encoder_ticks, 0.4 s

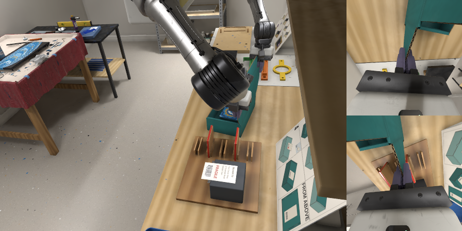R joints 59 42 -118 119 38 -53 16, 290 -145 1027, 3 21 -98, 99 -17 0, 2. L joints 50 49 -98 110 56 -55 -31, 347 197 1028, -4 -20 -98, -99 17 0, 2. Torso joints 748. Base. Camera 385 -992 1688, -31 73 -61, 95 30 -12
2714,2526,710,3397,2477,1450,2230,2,2617,2610,928,3299,2684,1422,1695,2,748,0,0,2048

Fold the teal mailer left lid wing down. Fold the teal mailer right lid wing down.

2605,2533,790,3436,2357,1344,2510,0,2527,2634,987,3359,2545,1401,2016,0,750,0,0,2048
